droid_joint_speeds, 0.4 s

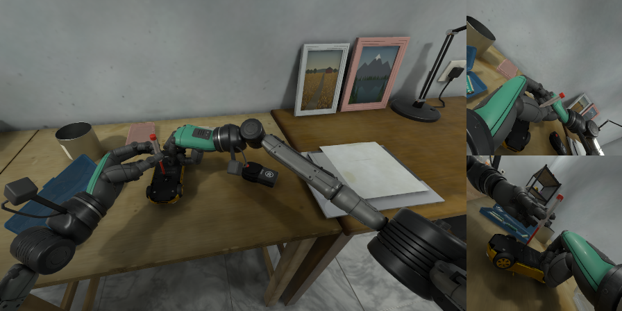R joints 69 20 -54 76 104 -44 -57, 614 97 51, 13 56 -82, 17 80 58, 0, tips 21 44 80, 17 48 125, 6 43 75, -10 40 66, -22 39 60. L joints 9 31 -9 126 39 -17 81, 556 112 129, 42 -91 2, -91 -42 -3, 7, tips 16 -36 124, 25 -58 125, 6 -58 125, -10 -43 56, -22 -42 51. Torso joints 121. Base. Head -6 25. Camera 222 -9 417, 74 -9 -67, -10 -99 3

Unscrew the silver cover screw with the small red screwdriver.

[0.00, 0.00, 0.00, 0.00, 0.00, 0.00, 0.00, 1.00, 0.000, 0.000, 0.000, 0.000, 0.000, 0.000, 0.000, 0.000, 0.000, 0.000, 0.000, 0.000, 0.000, 0.000, 0.000, 0.16, 0.14, -0.02, -0.03, 0.16, -0.24, 0.14, 1.00, 0.000, 0.000, 0.000, 0.000, 0.000, 0.000, 0.000, 0.000, 0.000, 0.000, 0.000, 0.000, 0.000, 0.000, 0.000, 0.000, 0.000, 0.000, 0.000, 0.00, 0.00]
